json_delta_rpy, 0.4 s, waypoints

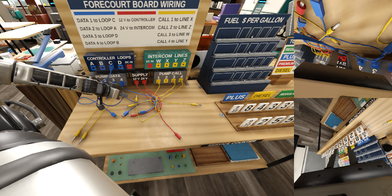R 445 -330 241, 64 0 -77, 0 100 0, 27. L 440 404 65, 73 -15 -67, 11 99 -10, 27. Base. Head 32 43. Camera 111 44 471, 62 38 -68, 52 -85 0

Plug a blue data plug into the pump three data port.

{"right": {"position": {"x": 0.1, "y": -0.1, "z": -0.1}}, "left": {"position": {"x": 23.9, "y": 23.0, "z": 26.2}, "rotation": {"roll": 6.1, "pitch": -1.5, "yaw": -1.0}}, "base": {"forward": 0.1, "left": 0.0, "turn_left": 0.0}, "head": {"pan": -0.1, "tilt": 0.0}}
